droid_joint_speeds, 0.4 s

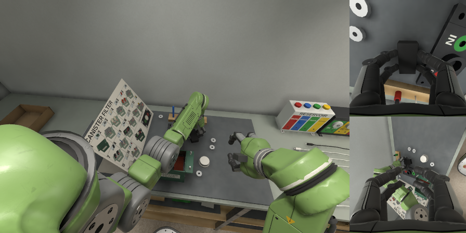R joints -29 -43 88 106 122 145 -53, 408 -22 1137, 57 30 -77, -71 -29 -64, 25, tips 18 -20 147, 18 20 146, -18 20 147, -18 -20 147. L joints -2 19 46 29 142 115 92, 613 180 835, 1 0 -100, -62 79 0, 38, tips 18 26 147, 18 -27 147, -18 -27 147, -18 27 147. Torso joints 711. Base. Camera 103 36 1557, 60 31 -74, 46 -89 0

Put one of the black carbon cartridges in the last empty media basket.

[0.00, 0.00, 0.00, 0.00, 0.00, 0.00, 0.00, 0.80, 0.000, 0.000, 0.000, 0.000, 0.000, 0.000, 0.000, 0.000, 0.000, 0.000, 0.000, 0.000, 0.00, 0.00, 0.00, 0.00, 0.00, 0.00, -0.01, 0.83, 0.000, -0.019, -0.011, 0.000, 0.029, -0.016, 0.000, 0.028, -0.013, 0.000, -0.031, -0.014, 0.000, 0.000, 0.000, 0.000]
